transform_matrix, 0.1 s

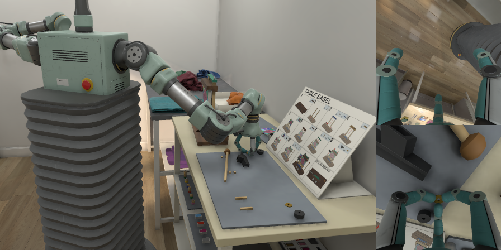R 269 -596 7, 1 0 -100, 91 41 0, 15, tips 0 -15 132, 14 8 132, -14 8 132. L 321 351 281, -1 0 -100, 0 -100 0, 142, tips 0 82 146, 72 -41 146, -72 -41 146. Base. Camera -999 -752 571, 89 30 -33, 33 -94 2
right matrix: -0.412 0.911 0.007 0.269 0.911 0.412 -0.003 -0.596 -0.006 0.005 -1.000 0.007; gripper: 0.015; thumb: 0.000 -0.015 0.132; index: 0.014 0.008 0.132; middle: -0.014 0.008 0.132
left matrix: 1.000 0.000 -0.007 0.321 0.000 -1.000 0.001 0.351 -0.007 -0.001 -1.000 0.281; gripper: 0.142; thumb: 0.000 0.082 0.146; index: 0.072 -0.041 0.146; middle: -0.072 -0.041 0.146
base: 0.000 0.000 0.000

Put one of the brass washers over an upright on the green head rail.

right matrix: -0.408 0.913 0.005 0.269 0.913 0.408 -0.002 -0.595 -0.004 0.003 -1.000 0.022; gripper: 0.000; thumb: 0.000 -0.012 0.131; index: 0.009 0.005 0.129; middle: -0.009 0.005 0.129
left matrix: 1.000 0.000 -0.007 0.322 0.000 -1.000 0.000 0.350 -0.007 0.000 -1.000 0.281; thumb: 0.000 0.083 0.147; index: 0.071 -0.041 0.146
